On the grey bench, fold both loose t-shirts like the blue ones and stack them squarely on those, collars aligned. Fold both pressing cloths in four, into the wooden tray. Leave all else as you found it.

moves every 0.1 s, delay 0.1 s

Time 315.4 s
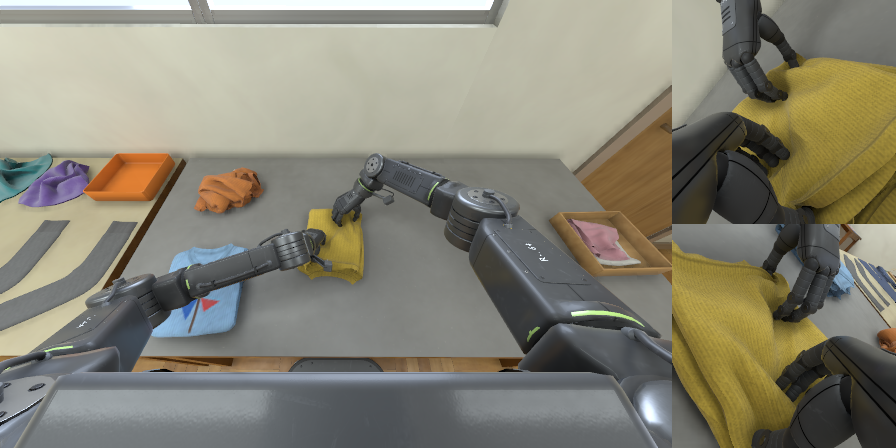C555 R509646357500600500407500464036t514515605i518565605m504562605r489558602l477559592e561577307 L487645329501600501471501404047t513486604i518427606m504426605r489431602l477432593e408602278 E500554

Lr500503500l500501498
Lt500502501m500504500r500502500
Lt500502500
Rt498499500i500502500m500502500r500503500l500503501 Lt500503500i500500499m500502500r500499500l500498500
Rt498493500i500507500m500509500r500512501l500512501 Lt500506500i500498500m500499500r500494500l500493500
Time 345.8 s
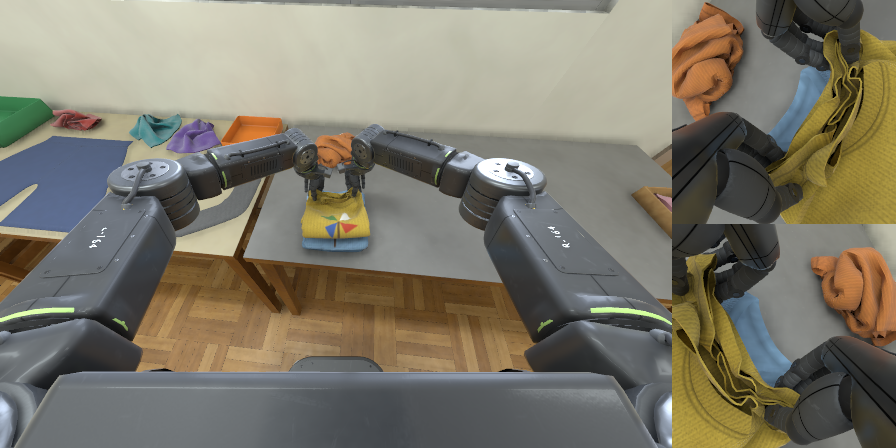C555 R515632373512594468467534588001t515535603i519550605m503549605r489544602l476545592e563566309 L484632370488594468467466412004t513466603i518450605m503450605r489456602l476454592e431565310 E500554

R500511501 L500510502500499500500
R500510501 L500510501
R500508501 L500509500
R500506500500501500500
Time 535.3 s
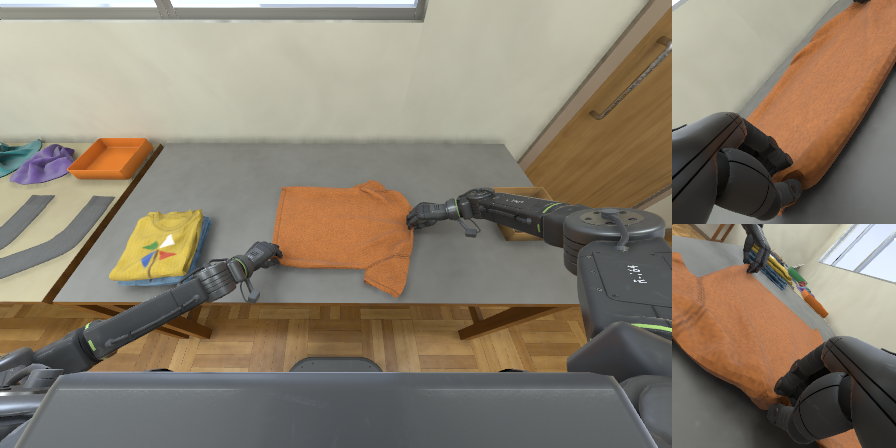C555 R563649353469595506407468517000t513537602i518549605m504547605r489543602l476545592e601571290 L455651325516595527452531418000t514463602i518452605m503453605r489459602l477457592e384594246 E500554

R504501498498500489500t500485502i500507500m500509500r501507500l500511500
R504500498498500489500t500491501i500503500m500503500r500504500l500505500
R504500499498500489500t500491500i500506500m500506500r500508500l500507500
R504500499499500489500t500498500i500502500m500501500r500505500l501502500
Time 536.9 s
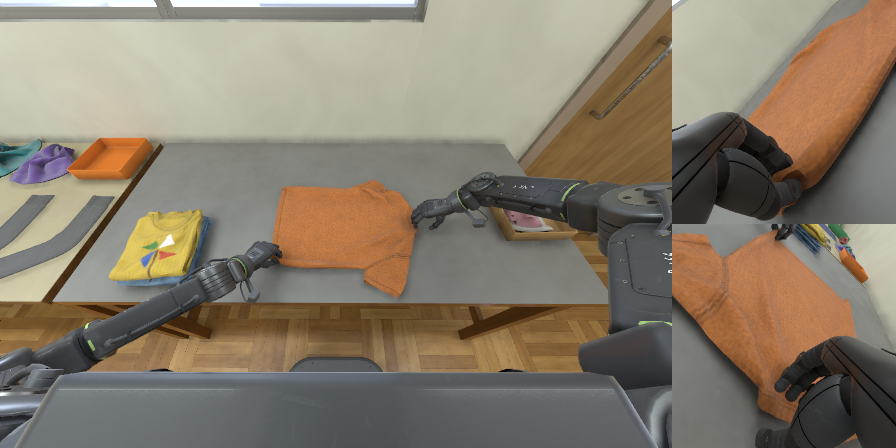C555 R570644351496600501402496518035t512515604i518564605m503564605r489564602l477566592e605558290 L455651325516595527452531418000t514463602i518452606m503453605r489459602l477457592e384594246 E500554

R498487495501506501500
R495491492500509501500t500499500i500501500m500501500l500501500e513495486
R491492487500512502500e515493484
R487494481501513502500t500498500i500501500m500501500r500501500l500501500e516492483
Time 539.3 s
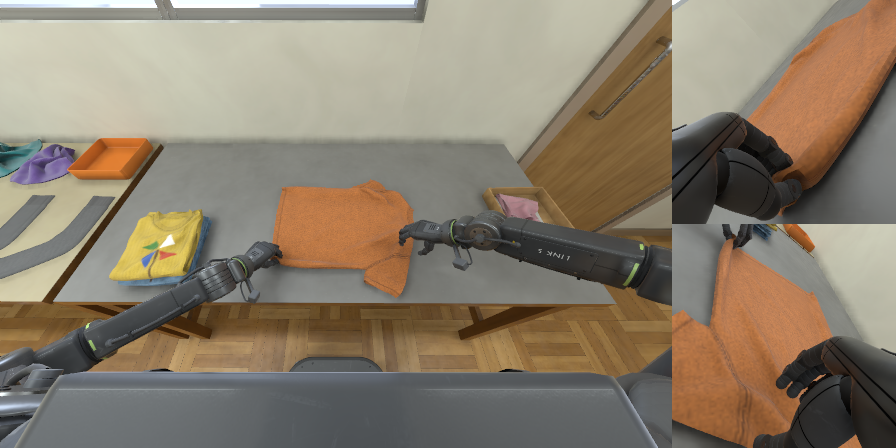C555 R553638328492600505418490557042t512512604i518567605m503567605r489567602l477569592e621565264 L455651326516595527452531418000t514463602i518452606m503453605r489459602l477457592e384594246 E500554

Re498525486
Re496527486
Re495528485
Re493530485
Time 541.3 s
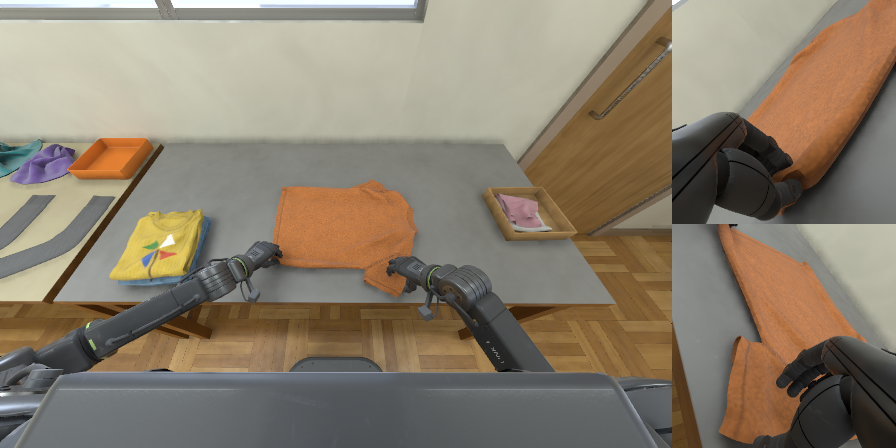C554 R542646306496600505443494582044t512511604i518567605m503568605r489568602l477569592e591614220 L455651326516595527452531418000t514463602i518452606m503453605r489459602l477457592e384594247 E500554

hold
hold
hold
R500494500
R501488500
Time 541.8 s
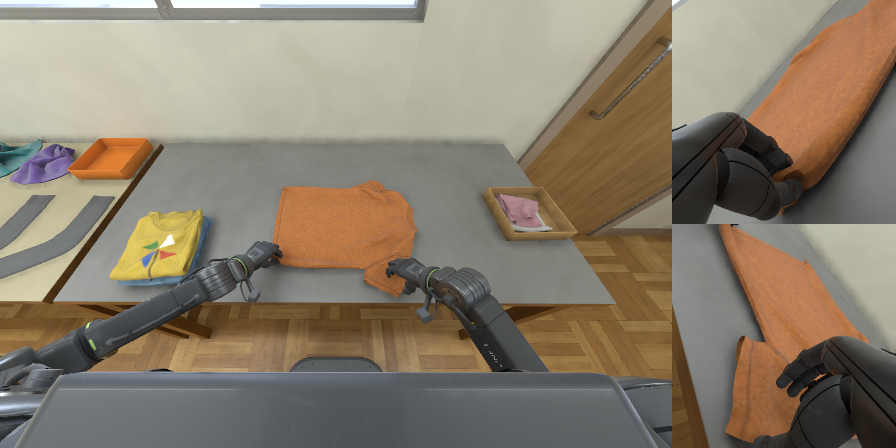C554 R542647306496600504443494582044t512511604i518567605m503568605r489568602l477569592e591614220 L455651326516595527452531418000t514463602i518452606m503453605r489459602l477457592e384594247 E500554

R501480501e496503504
R501476501e494505505
R500473502e491507507
R501472502e492507510
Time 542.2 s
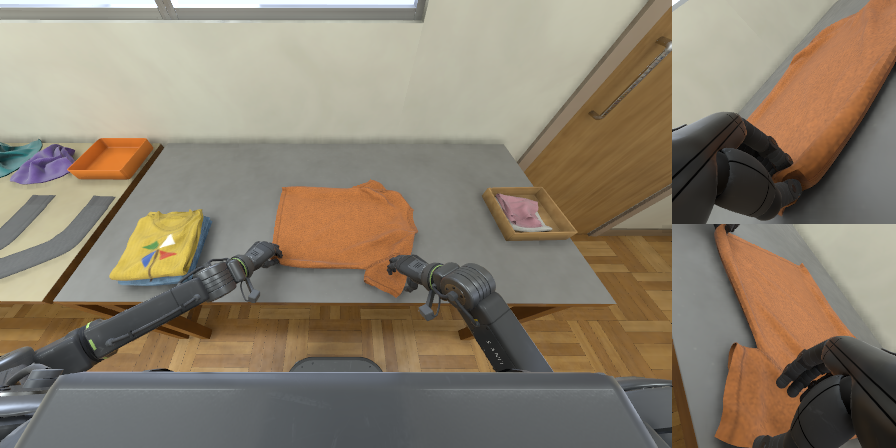C554 R542642306496600505443494582044t512511604i518567605m503568605r489568602l477569592e590615221 L455651326516595527452531418000t514463602i518452606m503453605r489459602l477457592e384594247 E500554

R501474502e492506510
R501479501e494505509
R500486500
hold
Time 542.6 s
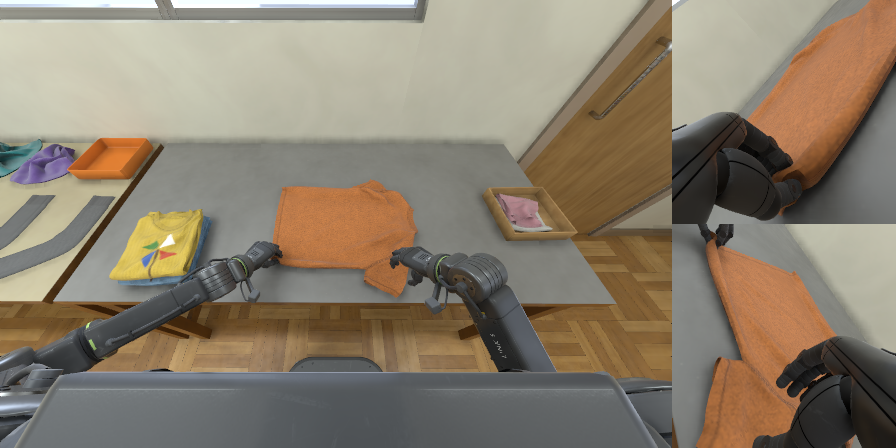C554 R542632307496600504443494582044t512511604i518567605m503568605r489568602l477569592e587617224 L455651326516595527452531418000t514463602i518452606m503453605r489459602l477457592e384594247 E500554

hold
hold
hold
R499499499
R495497500502497501500
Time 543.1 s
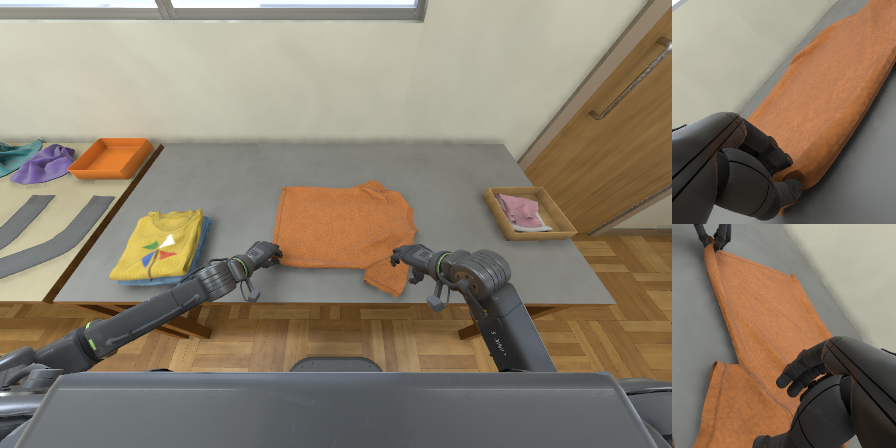C554 R542631307496600504443494582044t512511604i518567605m503568605r489568602l477569592e587617225 L455651326516595527452531418000t514463602i518452606m503453605r489459602l477457592e384594247 E500554

R487494501504492504500e505498505
R476489501507485507500e510496509
R465483499510478512500e515493514
R455476496512473516500e518491518
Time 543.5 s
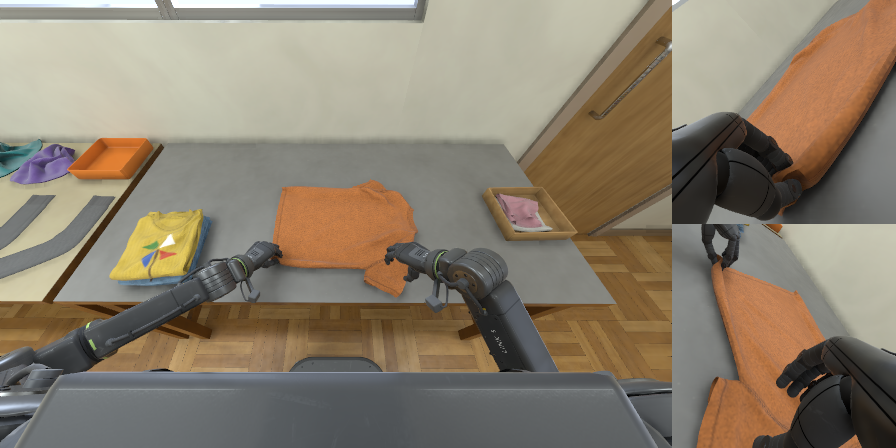C554 R535628308489599510433485573044t512511604i518567605m503568605r489568602l477569592e589616227 L455651326516595527452531418000t514463602i518452606m503453605r489459602l477457592e384594247 E500554

R449469493514470521500e522488522
R446463488515469525500e526484525
R448458483514470529500e529479527
R455454481512474533500e532474528
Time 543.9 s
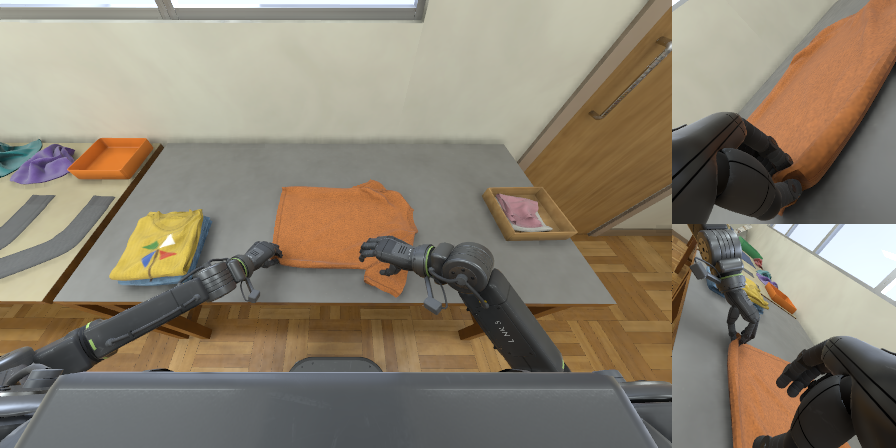C554 R517617305461590517420457542044t512511604i518568605m503568605r489568602l477569592e597611235 L455651326516595527452531418000t514463602i518452606m503453605r489459602l477457592e384594247 E500554

R465452485509481535500e533470528
R478454493504490534500e534466528
R491459506500501531500e533462526
R502468519495511527500e531459524
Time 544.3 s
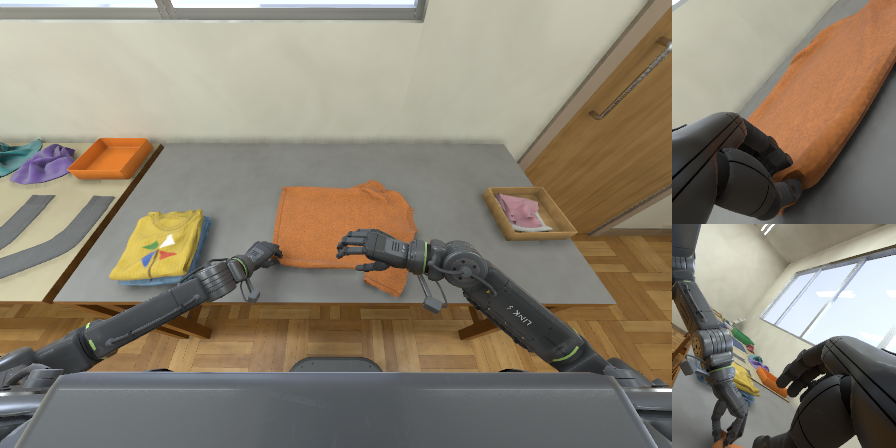C554 R507603302431571515433430525044t512511604i518568605m503568605r489568602l477569592e606604242 L455651326516595527452531418000t514463602i518452606m503453605r489459602l477457592e384594247 E500554

R511479530493520520500e526460521
R516491537492525511500
R519503537492528501500e516467518
R523516533490528492500e513470516
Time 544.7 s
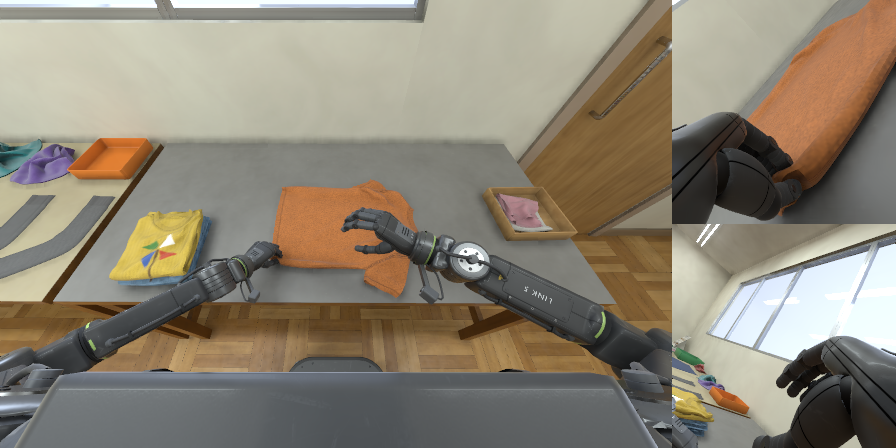C554 R509596312422557526456420541044t512511604i518568605m503568605r489568602l477569592e615591250 L455651326516595527452531418000t514463602i518452606m503453605r489459602l477457592e384594247 E500554

R528532525487527482500e512471513
R533545515484524474500e511472511
R538553504482519469500e510472508
R541555493480514466500e509474506
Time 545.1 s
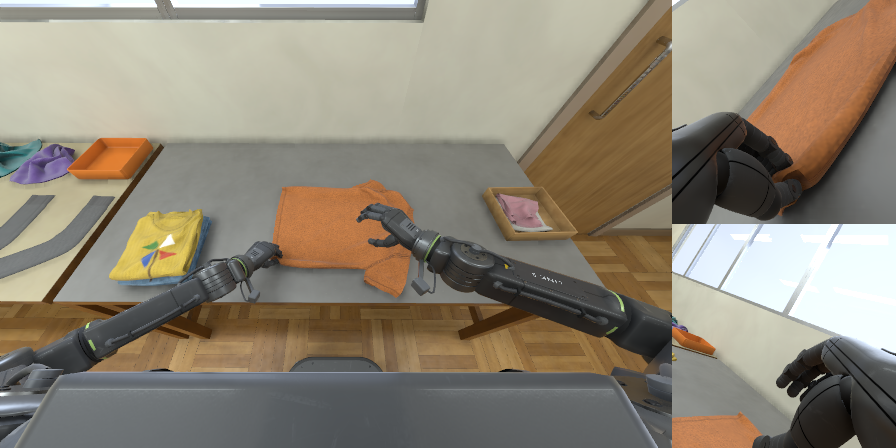C555 R519606320443574537458436564044t512511604i518568605m503568605r489568602l477569592e619581255 L455651326516595527452531418000t514463602i518452605m503453605r489459602l477457592e384594247 E500554

R542552484479509466500e508477504
R541546477479505468500
R537537473480501472500
R531528473482499478500
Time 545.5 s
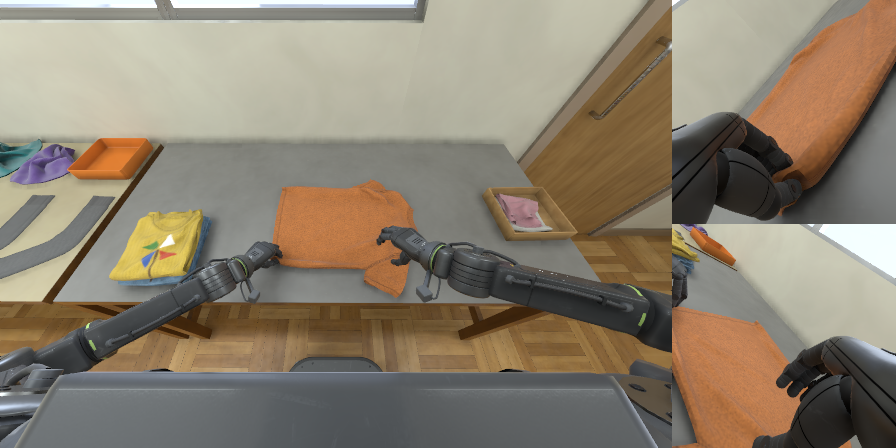C555 R534624315478595521448470580044t512511604i518568605m503568605r489568602l477569592e622574256 L455651326516595527452531418000t514463602i518452605m503453605r489459602l477457592e384594247 E500554

R523520477486499483500
R515512484490499489500
R508506491
hold
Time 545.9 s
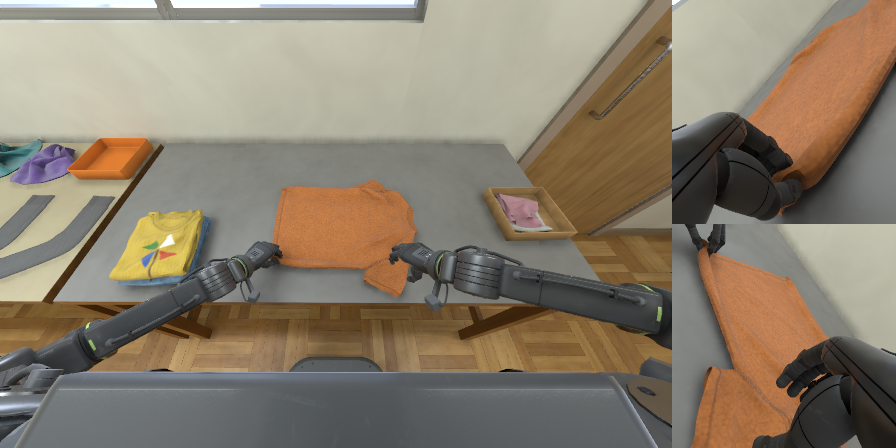C554 R542631308496600506444493583044t512511604i518568605m503568605r489568602l477569592e623570255 L455651326516595527452531418000t514463602i518452606m503453605r489459602l477457592e384594247 E500554

hold
hold
R500503498
R500507497
R500512496
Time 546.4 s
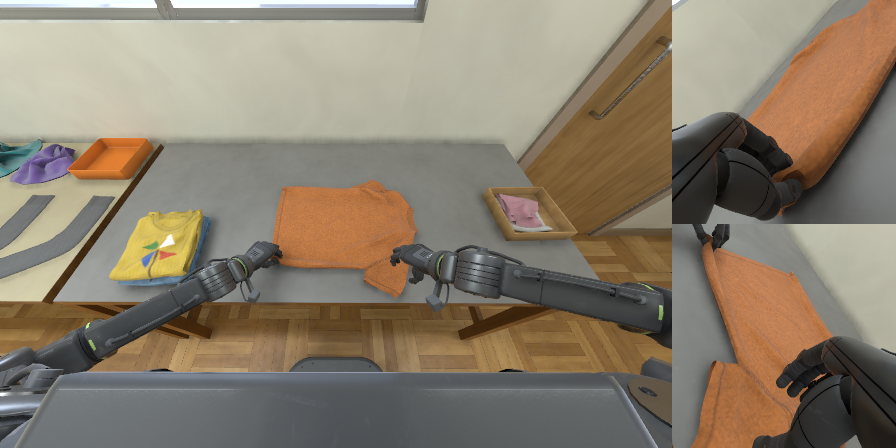C554 R542631307497600504444495583044t512511604i518568605m503568605r489568602l477569592e623570255 L455651326516595527452531418000t514463602i518452605m503453605r489459602l477457592e384594247 E500554

R500516496
R500519496
R500520496
R499522496
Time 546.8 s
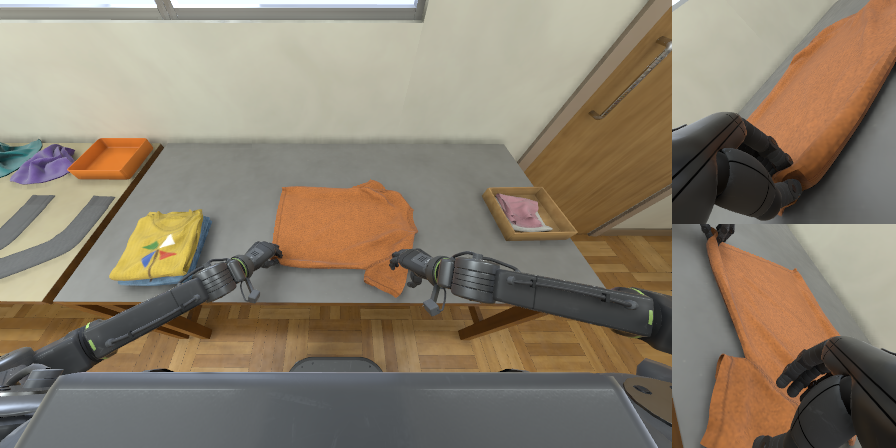C554 R542636306497600504444495583044t512511604i518568605m503568605r489568602l477569592e623572255 L455651326516595527452531418000t514463602i518452605m503453605r489459602l477457592e384594247 E500554

R499522497
R500522497
R500522498
R500521498
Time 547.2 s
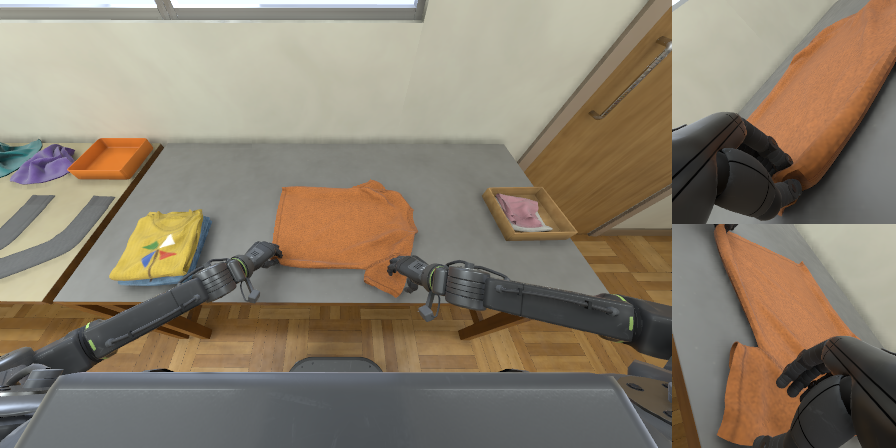C554 R542645305496600504444495583044t512511604i518568605m503568605r489568602l477569592e621576255 L455651326516595527452531418000t514463602i518452605m503453605r489459602l477457592e384594247 E500554

R500519498e496507504
R500516499e496506504
R500513499t501502500i500498500m500498500r500498500l500498500
R499508500t501505500m500499500
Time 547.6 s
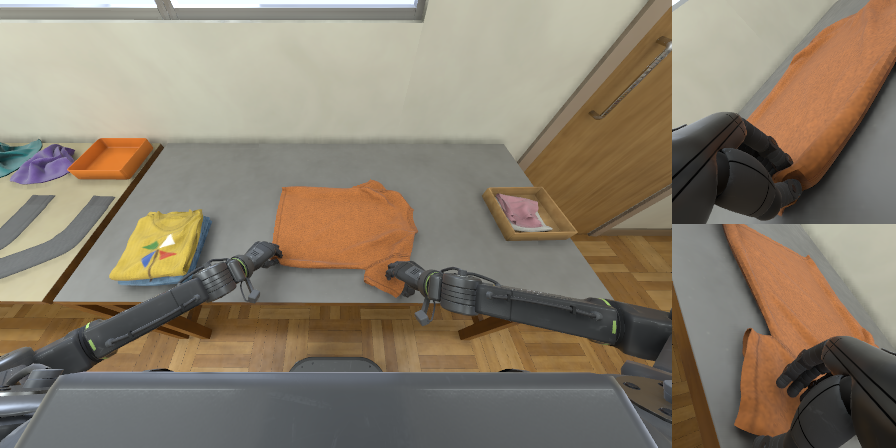C554 R542650305496600504444494583044t512511604i518568605m503568605r489568602l477569592e620578256 L455651326516595527452531418000t514463602i518452606m503453605r489459602l477457592e384594247 E500554

R499504501t501512499i500494500m500497500r500494500l500495500
R499501502501500500500t501518497i500491499m500496499l500495500
R498501502t501518496i500491498m500495499r500495500l500495500
R498500502t501514496i500491498m500494499r500495500l500495500
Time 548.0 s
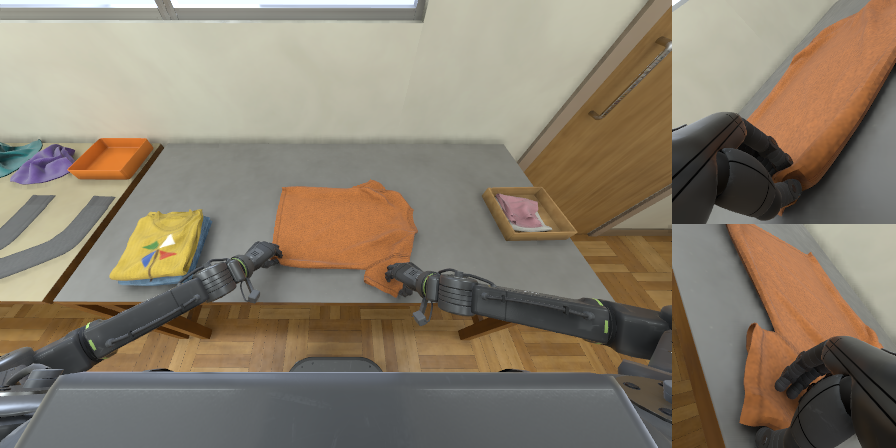C554 R542652306497600504444495583030t513520604i518562605m503565605r489563602l477565592e619579256 L455651326516595527452531418000t514463602i518452606m503453605r489459602l477457592e384594247 E500554

R498499502501500501500t501508498i500493499m500494500r500494500l500495500
R498499502502500501500m500495500l500496500
Rt500504500i500496500m500495500r500496500l500496500
R498500501502500501500t500504500i500496500r500496500l500496500
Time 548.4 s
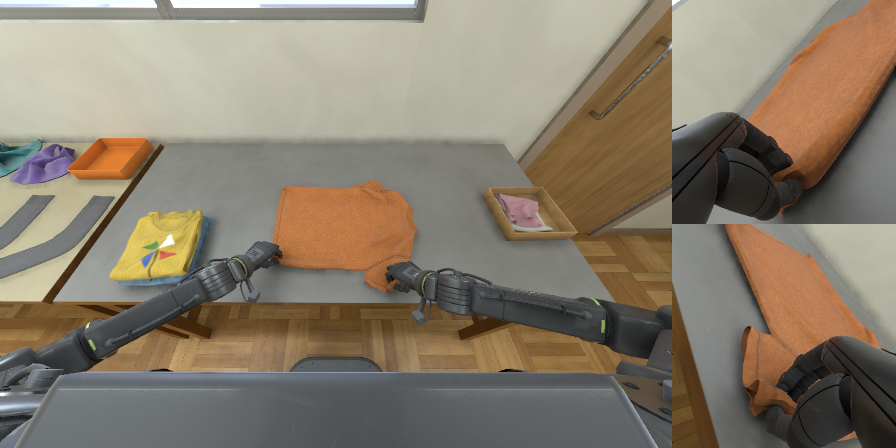C554 R541652307496600506444493582008t514534600i518553603m503557604r489556602l477558592e619580256 L455651326516595527452531418000t514463602i518452605m503453605r489459602l477457592e384594247 E500554

R498500502502500501500i500496500m500496500r500496500l500496500
R498500502502500501500t500505499i500496499m500496500r500496500l500496500
R499500502502500502500i500495499m500496500r500496500l500496500
R499500501503500502500t500506498
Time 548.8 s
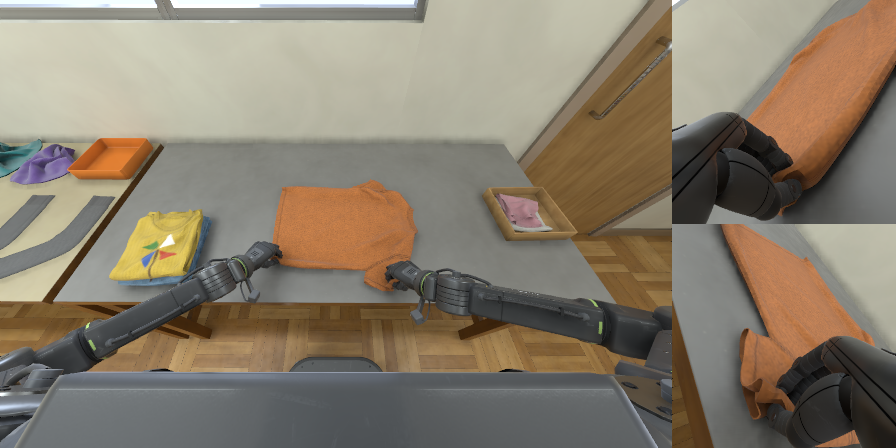C554 R540652307495600508444491582003t514536601i518550604m504553604r489552602l477554592e619581256 L455651326516595527452531418000t514463602i518452605m503453605r489459602l477457592e384594247 E500554

R499500501503500502500t500506498i499494499m500497500r500497500l500497500
R499500501503500502500t500507497m500497499
Rt500508497i499493498m500497499r500498500l500498500
R499500500502500501500m500497499r500498500l500498500
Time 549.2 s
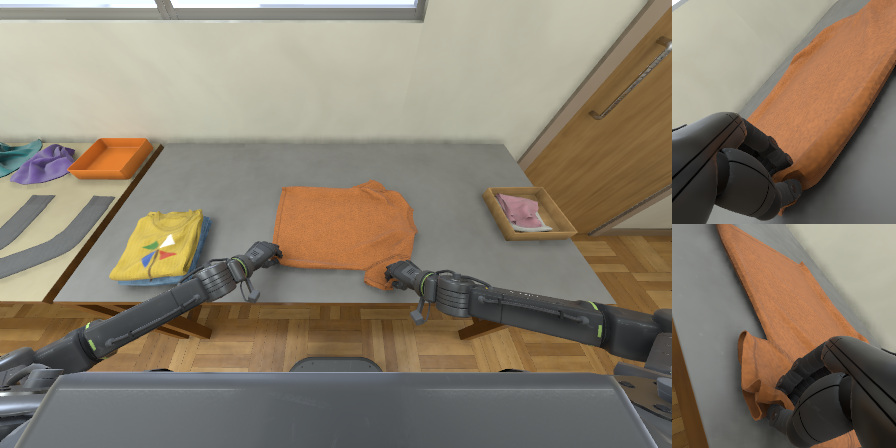C554 R540652308493599511444487582001t514536601i517550604m503551604r489549602l477550592e619581255 L455651326516595527452531418000t514463602i518452606m503453605r489459602l477457592e384594247 E500554

R500500499502500501500
Rt501509497i500492498
R500500499501500501500r500499500l500499500
R500500499501500501500m500497499
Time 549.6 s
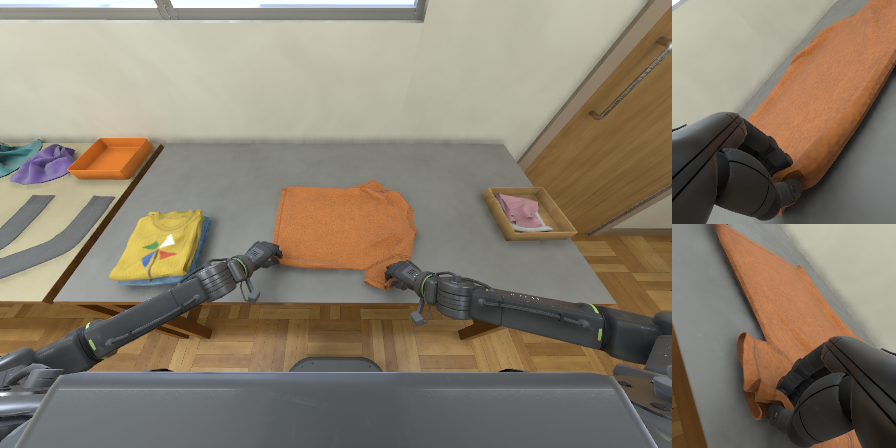C554 R540653308491599513444485582001t514536602i517550605m503550604r489547602l477549592e619582254 L455651326516595527452531418000t514463602i518452605m503453605r489459602l477457592e384594247 E500554

Rt501510496i500491497r500498500l500499500
Rm500496499l500499500
Rl500499500
hold
Rr500499500l500499500
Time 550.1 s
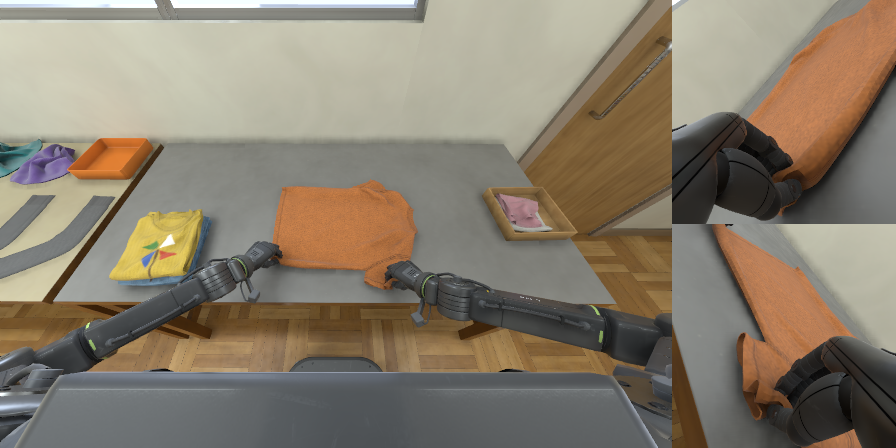C554 R540653308491599514444484581000t514536602i518549605m503549604r489545602l477547592e619582254 L455651326516595527452531418000t514463602i518452606m503453605r489459602l477457592e384594247 E500554

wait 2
R500495500 L500497500499499501500
R500490500501501500500 L500495501498499501500
R500485501501502500500t501511496 L501492501497499502500
R499483502501503501500 L500491501496499502500
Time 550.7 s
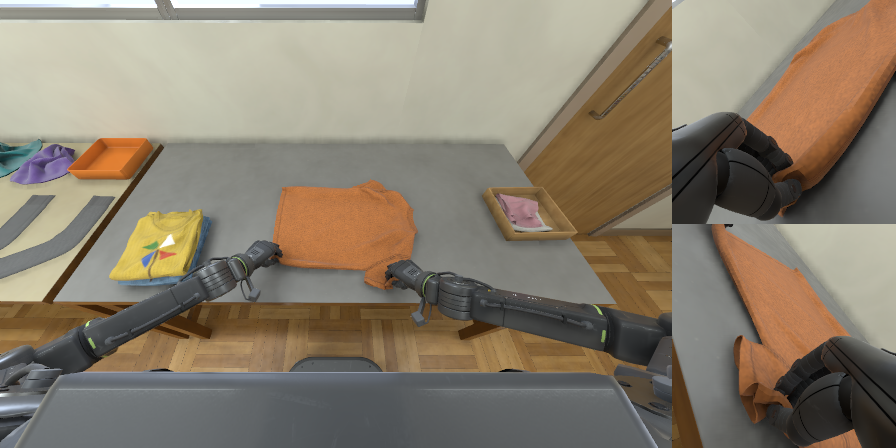C554 R540651308491599514445483582000t514536602i518549605m503549605r489545602l477546592e619581254 L455650326515595526452530418000t514463602i518452605m503453605r489459602l477457592e384594247 E500554

R499481503501503501500i499490497 L500490502496498502500
R500481504502503501500m501496498r500499500l500499500 L500490503496498502500
R500479505502503501500 L501490504496498502500
R500479506502504501500t501512495m500495498 L501490505496498502500
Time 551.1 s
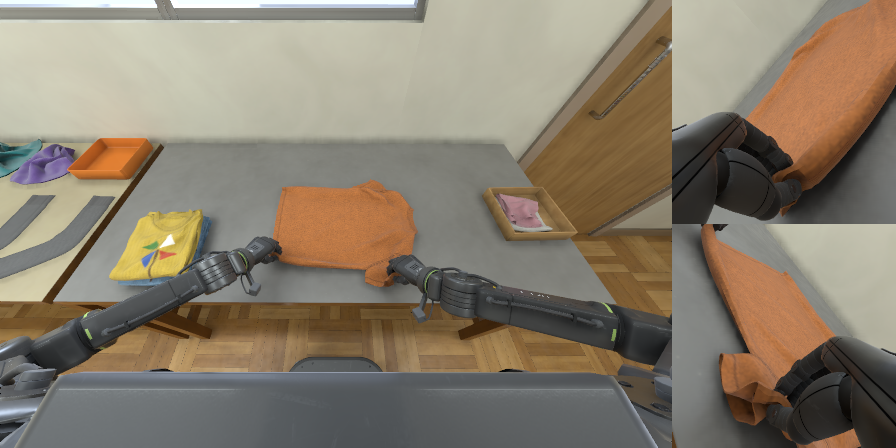C554 R540644310490598516448481583000t514536603i517549606m504549605r489545602l476546592e620579254 L455647327512597521453524415000t514463602i518452605m503453605r489459602l477457592e384592251 E500554

R499478506501504501500r500499500 L501490505495498502500
R499479507501504500500 L500490506495498503500
R499477510499504500500i500489496 L500490506495498503500
R499477513497505499500 L500490506495498503500
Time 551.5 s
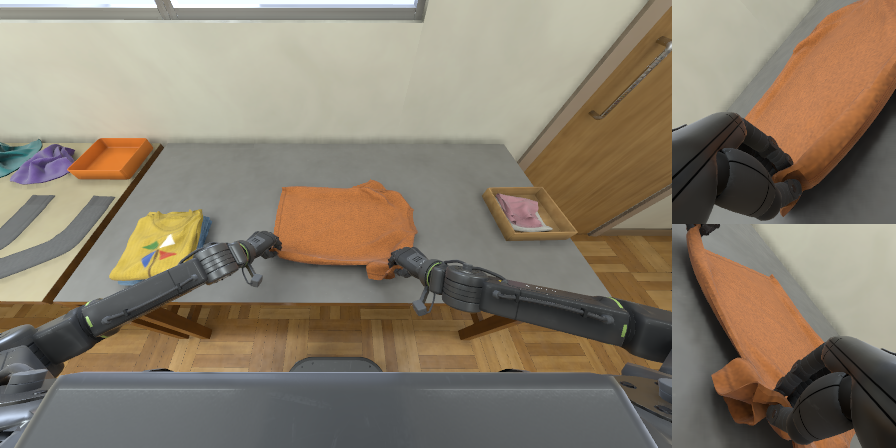C554 R540638312490598517452480585000t514536603i517550606m503549605r489544603l477545592e621577254 L455644329509598517454519413000t514463602i518452605m503453605r489459602l477457592e384591254 E500554

R499475515496505498500 L501491507494498503500
R499475518495506497500 L501492508494498503500
R499476520495506497500 L501494508494498503500
R499478521495506497500 L500495508494498503500
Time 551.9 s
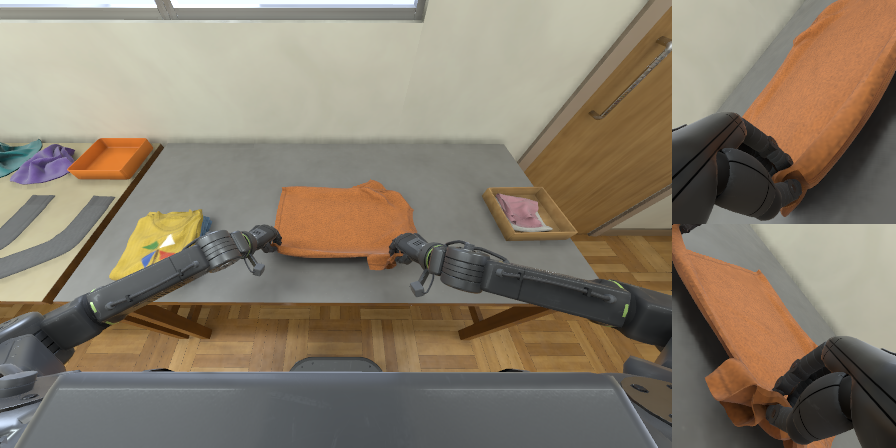C555 R539630318493599513457485589000t514536603i519549606m503549605r489544603l477545592e620576258 L455642331505599510456511411000t514463602i518452605m503453605r489459602l477457592e385591258 E500554

R499484515
hold
hold
hold
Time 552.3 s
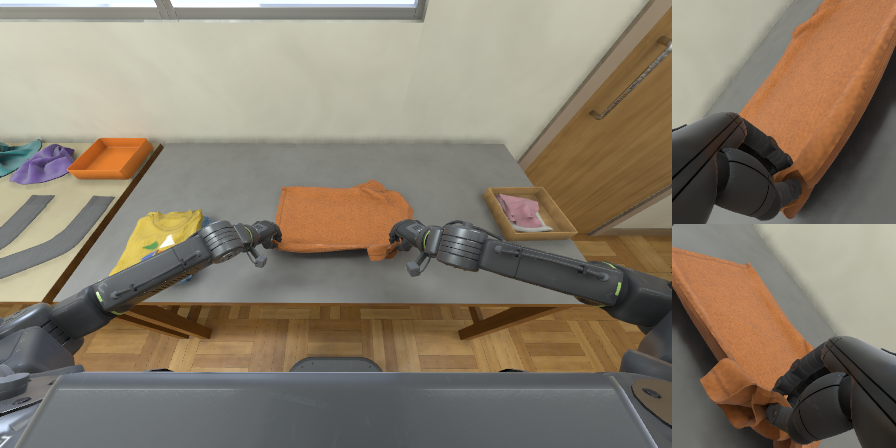C555 R539625322496599510460490591000t514536603i519549606m503549605r489544603l477545592e618575263 L455641333503600506457506410000t514463602i518452605m503453605r489459602l477457592e386591261 E500554

L501499499
hold
hold
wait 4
R500497508498502499500 L500500502498500501500
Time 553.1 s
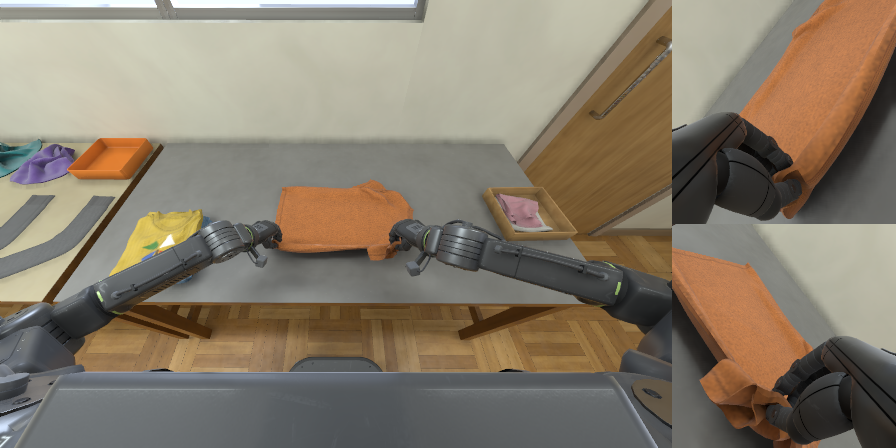C555 R539625322496599510460489591000t514536603i519549606m503549605r489544603l477545592e618575264 L456641333503600506457507410000t514463602i518452605m503453605r489459602l477457592e386591261 E500554

R500494516496504499500e493498516 L500500505496499502500
R500495525494506498500 L500500508494498503500
R500497528492508497500 L500500509493498503500
R499500530491508497500 L500499509493498503500
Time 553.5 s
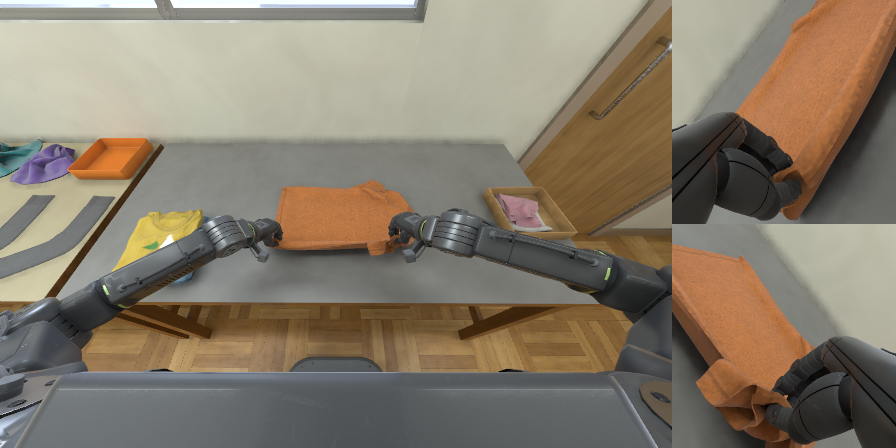C555 R540624329498600504466496594000t514536603i519549606m503549605r489544603l477545592e615576270 L456641335500600500458500409000t514463602i518452605m503453605r489459602l477457592e388592265 E500554

R499501531491508497500 L500499508493498503500
R499503531491509497500 L500500508493498503500
R499504531491509497500 L501500509494498503500
R499505529491508497500 L501500509494498503500
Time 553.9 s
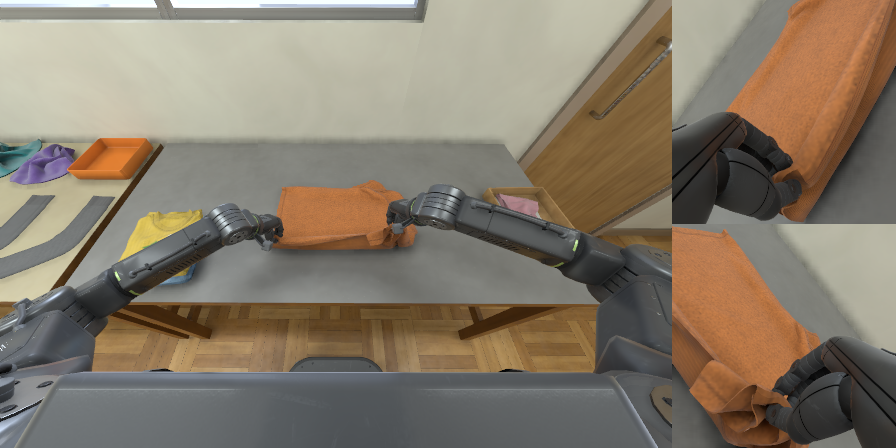C555 R540625338501600494474506596000t514536603i519549606m503549605r489544603l477545592e611577276 L455641337497600493460492409000t514463602i518452605m503453605r489459602l477457592e391592268 E500554

R499506527491508497500 L501500509494498503500
R499509525492507498500 L500501508494498503500
R499512524493507498500 L500502508494498503500
R499516522494507499500 L500503508494498502500
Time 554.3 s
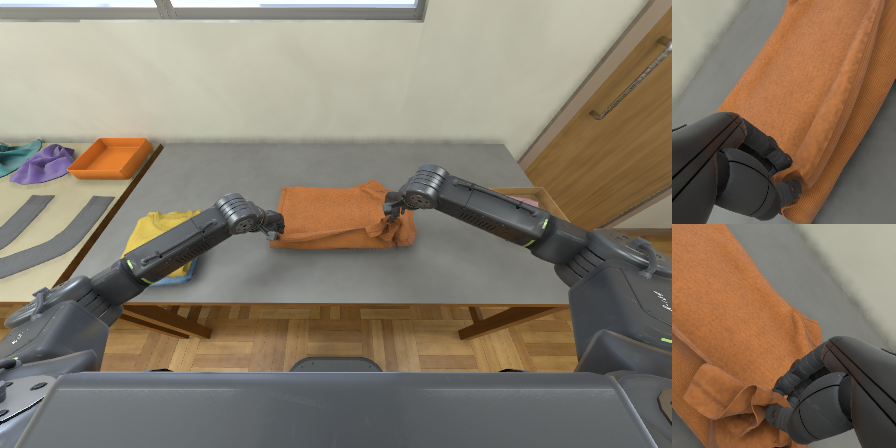C555 R539628347502599483483517597000t514536603i519549606m503549605r489544603l477545592e604578284 L456642340494599486463485408000t514463602i518452605m503453605r489459602l477457592e394593273 E500554

R500519520494506499500 L501504507494498502500
R500521518494506499500 L501505507494498502500
R500521516494506499500 L501506507494498502500
R500520514495506499500 L500506507495498502500e510498513
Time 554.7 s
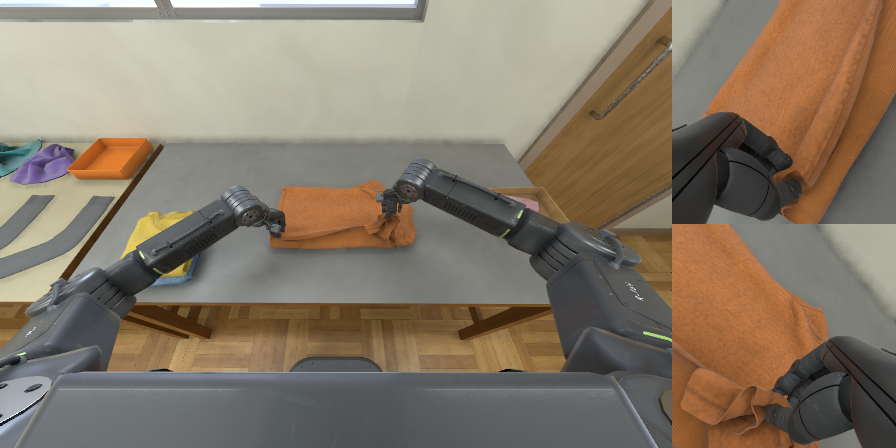C555 R539635354502597474491526596000t514536603i519549606m503549605r489544603l477545592e595581290 L456643343492597478466476409000t514463603i518452605m503453605r489459602l477457592e398593277 E500554

R500519513495505499500 L500507506495499502500e508496514
R500518511496505499500e484503510 L500507506496499502500e508495514
R500518509497504499500 L500507505496499502500e507495513
R500517508498504499500 L500507505496498502500
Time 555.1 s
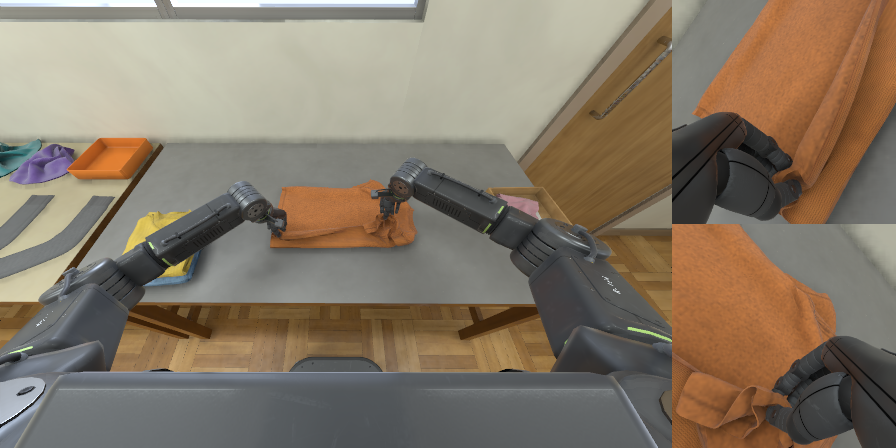C555 R539641358501595468496532595000t514536603i519549606m503549605r489544603l477545592e590582293 L456646345490596472468470410000t514463603i518452605m503453605r489459602l477457592e401592281 E500554

R501516507498504500500 L500507504
R501515505498503500500 L500507503497499501500
R501513504499503500500 L500507503497499501500e506498508
R500509502 Le505497507
